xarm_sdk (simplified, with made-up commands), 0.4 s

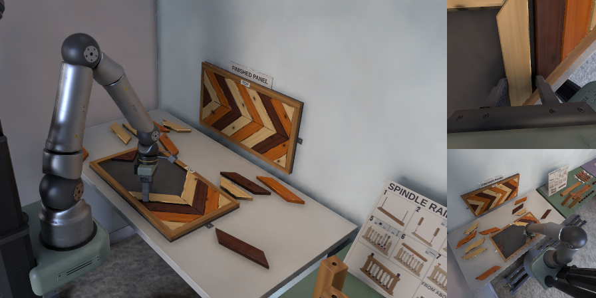R 340 25 27, -12 -12 -98, -71 -68 17, 52. Base. Camera -319 -988 888, 62 62 -49, 73 -68 6
arm.set_servo_cartesian([340.2, 25.0, 26.5, 170.0, -0.3, -46.3])
arm.set_gripper_position(405)
base.move(0.0, 0.0, 0.0)

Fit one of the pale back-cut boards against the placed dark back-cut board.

arm.set_servo_cartesian([339.7, 5.7, 26.9, 169.6, -0.1, -46.3])
arm.set_gripper_position(404)
base.move(0.1, 0.1, 0.0)
